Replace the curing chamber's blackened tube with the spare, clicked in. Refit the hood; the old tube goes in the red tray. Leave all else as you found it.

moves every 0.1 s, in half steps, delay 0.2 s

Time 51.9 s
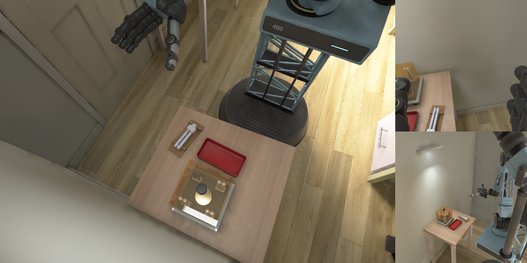C564 R453607369453541422418510556152t500408676i530590678m500590678r470590678e539476428

hold
Ri500503499r500503499
Ri500513494r500513494
Ri500520490r500520490
Ri500528483r500528483
Ri500521485r500521485
Ri500511491r500511491
Ri500505496r500505496
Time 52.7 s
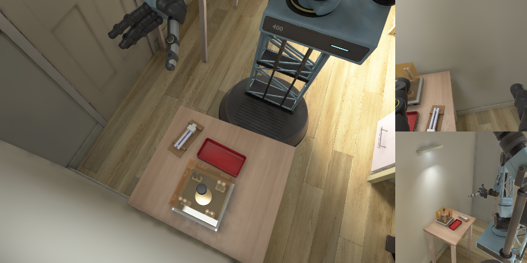C564 R453607369453541422418510556152t500407676i530616665m500590678r470616665e539476428

hold
Ri500507494r500507494
R500500497501498499500t500504500m500497500
R503500494503498494500t500507500m500493500
R507500484503494489500t500510500m500490500
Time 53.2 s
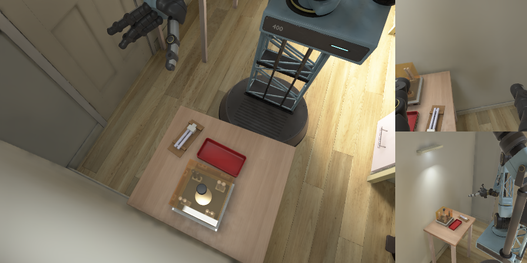C564 R453607369453541422418510556152t500408676i530622659m500590678r470622659e539476428

R511500475506490483500t500510499m500490499
R514500463511486477500t500510499m500490499
R516500456516484473500t500508500m500490500
R519500451520484472500t500506500m500490500
R520502446523486472500t500506500m500489500
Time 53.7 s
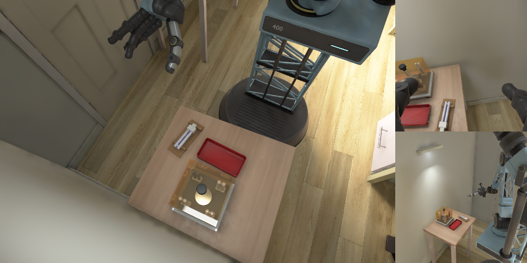C564 R457608361468554422415520549127t500423676i530625657m500573678r470625657e542475426

R523502443524488473500t500507500m500489500
R526502441527488476500t500508500m500489500
R527502436531488480500t500508499m500489500
R530502431534490483500t500508500m500488500
R530504428533494490500t500508500m500489500
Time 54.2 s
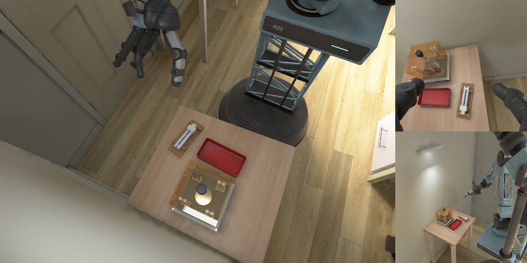C564 R462609349488572432415529545104t500431676i530625657m500558678r470625657e545474422

R531504429530496496500t500509500m500495500
R531506432528498500500t500509500m500496500e510502465
R533506434524498504500t500510500
R531506435521498510500t500509500
R531506435518500513500t500501500m500495500
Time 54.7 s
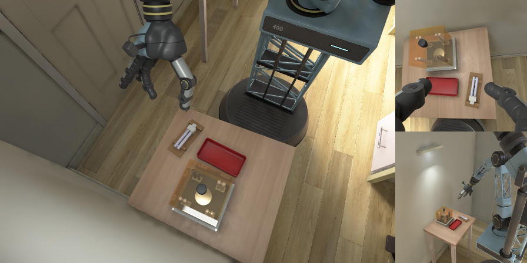C564 R471611330495589455415520548079t500444676i530625657m500546678r470625657e548475411

R537508429514500517500t500500499m500499500
R541512422508500523500t500502500e520502466
R543514418501500527500m500498500e518502470
R543516418493500527500t500508500i500497502m500489499r500497502e517504472
R543518421486498525500t500502500i500500499m500501500r500500499e517506469
